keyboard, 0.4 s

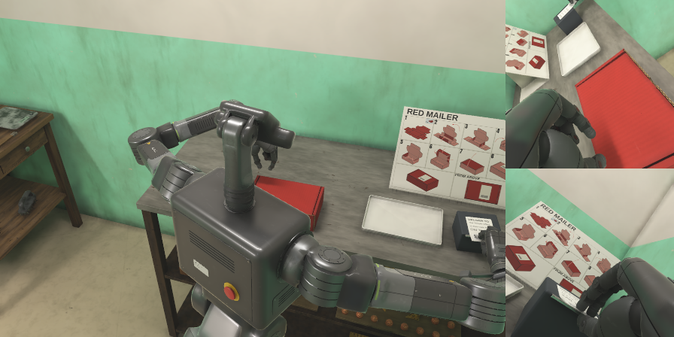R 664 1022 989, 17 61 78, 12 -79 59, 0, tips 15 39 123, 23 53 125, 6 55 125, -10 40 61, -21 40 55. L 19 954 1290, 0 100 0, -96 0 27, 11, tips 15 -28 125, 15 -65 126, 7 -44 74, -10 -40 66, -22 -39 59. Base. Camera 1944, -2 60 80, 100 3 0

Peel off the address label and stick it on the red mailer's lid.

R> a1 r3 s7 thumb 0 -1 0 ring 0 0 -2 little -1 0 -2 L> d1 f1 w1 B 0 0 0.1
